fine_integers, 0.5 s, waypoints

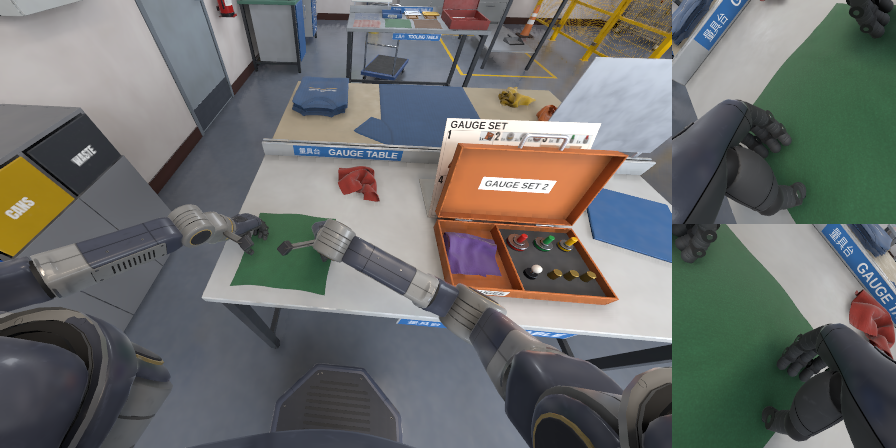R 468 80 16, 0 0 -100, 96 29 0, 44, tips 15 17 124, 21 76 125, 4 77 125, -12 77 122, -27 79 109. L 470 277 17, -2 1 -100, -95 33 2, 43, tips 15 -18 125, 21 -76 126, 4 -76 126, -13 -77 121, -28 -79 109. Base. Head 5 52. Camera 108 8 606, 61 5 -79, 9 -100 0
46759,7989,1585,18724,25206,-42,4401,1507,1743,12431,2090,7636,12536,405,7652,12521,-1227,7708,12186,-2738,7902,10922,46998,27670,1671,18172,-25483,-238,4348,1481,-1764,12476,2117,-7623,12573,405,-7601,12556,-1292,-7651,12143,-2783,-7856,10921,0,0,0,878,9081

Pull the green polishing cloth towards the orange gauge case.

46789,7990,1137,18785,25291,-6,4396,1535,1731,12449,2089,7574,12587,407,7630,12439,-1230,7714,12185,-2731,7886,10922,46970,27636,1131,18171,-25479,-236,4331,1477,-1776,12477,2076,-7709,12524,404,-7720,12502,-1294,-7634,12141,-2778,-7840,10921,-8,60,1,881,9077
